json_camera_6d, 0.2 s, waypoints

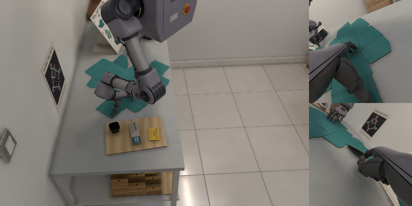R -149 -354 1864, -21 84 50, -63 28 -73, 0, tips 35 81 94, 27 111 121, 5 40 67, -11 38 64, -26 35 62. L -184 19 1531, 1 69 72, -57 60 -57, 96, tips 15 38 106, 29 -132 104, 5 -135 104, -19 -133 102, -45 -124 83. Base. Camera 1110, -2 -69 -72
{"right": {"position": [-0.149, -0.354, 1.864], "rotation": [0.747, 0.473, -0.468, -0.630, 0.276, -0.726], "gripper": 0.000, "thumb": [0.035, 0.081, 0.094], "index": [0.027, 0.111, 0.121], "middle": [0.005, 0.040, 0.067], "ring": [-0.011, 0.038, 0.064], "little": [-0.026, 0.035, 0.062]}, "left": {"position": [-0.184, 0.019, 1.531], "rotation": [0.822, 0.407, -0.399, -0.570, 0.596, -0.565], "gripper": 0.096, "thumb": [0.015, 0.038, 0.106], "index": [0.029, -0.132, 0.104], "middle": [0.005, -0.135, 0.104], "ring": [-0.019, -0.133, 0.102], "little": [-0.045, -0.124, 0.083]}, "base": [0.000, 0.000, 0.000]}

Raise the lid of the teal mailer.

{"right": {"position": [-0.148, -0.354, 1.864], "rotation": [0.747, 0.474, -0.467, -0.630, 0.277, -0.726], "gripper": 0.000, "thumb": [0.034, 0.078, 0.095], "index": [0.026, 0.111, 0.122], "middle": [0.005, 0.040, 0.065], "ring": [-0.011, 0.038, 0.059], "little": [-0.026, 0.035, 0.056]}, "left": {"position": [-0.183, 0.026, 1.537], "rotation": [0.821, 0.401, -0.406, -0.571, 0.579, -0.582], "gripper": 0.096, "thumb": [0.014, 0.037, 0.107], "index": [0.029, -0.132, 0.104], "middle": [0.005, -0.125, 0.111], "ring": [-0.019, -0.133, 0.102], "little": [-0.045, -0.125, 0.082]}, "base": [0.000, 0.000, 0.000]}
